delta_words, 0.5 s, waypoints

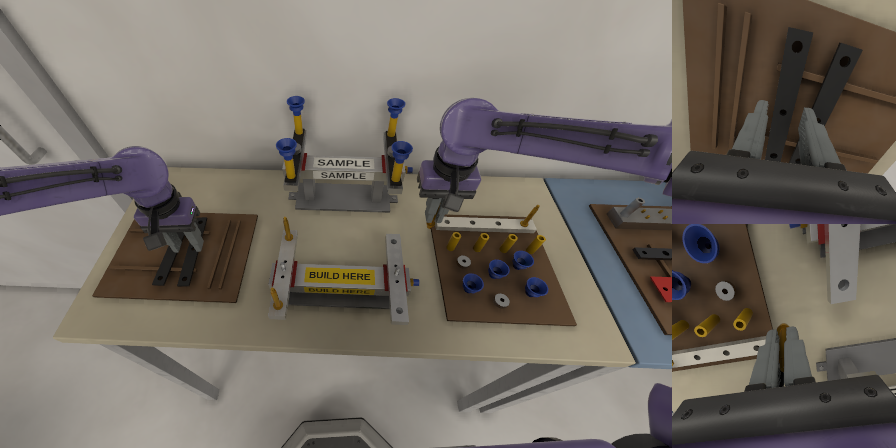R 199 494 404, 0 100 0, -100 0 4, 9. L -319 561 377, 0 100 0, -100 0 -5, 37. Base. Camera 1464, 0 79 61, 100 0 0

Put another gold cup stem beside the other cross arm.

R left 78 up 2 near 23 tipaway 0 close 9 L right 0 B500500500
